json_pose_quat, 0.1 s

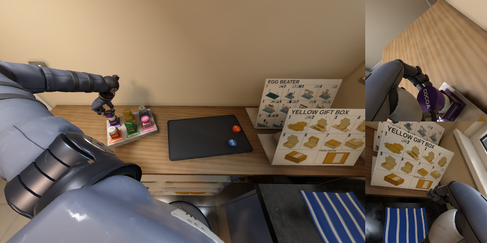R 379 -381 370, 0 0 -100, 100 0 0, 96, tips 15 -12 123, 21 106 124, 4 106 125, -13 107 122, -28 104 102. L 282 668 127, 0 0 -100, 57 -82 0, 37, tips 14 -20 124, 23 -71 125, 6 -72 125, -10 -42 56, -22 -42 51. Base. Head 34 50. Camera 114 42 634, 53 35 -77, 55 -83 0
{"right": {"position": [0.379, -0.381, 0.370], "rotation": [0.000, 0.707, 0.707, 0.000], "gripper": 0.096, "thumb": [0.015, -0.012, 0.123], "index": [0.021, 0.106, 0.124], "middle": [0.004, 0.106, 0.125], "ring": [-0.013, 0.107, 0.122], "little": [-0.028, 0.104, 0.102]}, "left": {"position": [0.282, 0.668, 0.127], "rotation": [0.002, -0.954, -0.299, -0.001], "gripper": 0.037, "thumb": [0.014, -0.020, 0.124], "index": [0.023, -0.071, 0.125], "middle": [0.006, -0.072, 0.125], "ring": [-0.010, -0.042, 0.056], "little": [-0.022, -0.042, 0.051]}, "base": [0.000, 0.000, 0.000], "head": [0.585, 0.879]}

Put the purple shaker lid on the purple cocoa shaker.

{"left": {"position": [0.283, 0.668, 0.126], "rotation": [0.003, -0.954, -0.299, -0.005], "gripper": 0.023, "thumb": [0.016, -0.049, 0.116], "index": [0.022, -0.058, 0.122], "middle": [0.006, -0.057, 0.120], "ring": [-0.010, -0.042, 0.057]}, "head": [0.584, 0.879]}
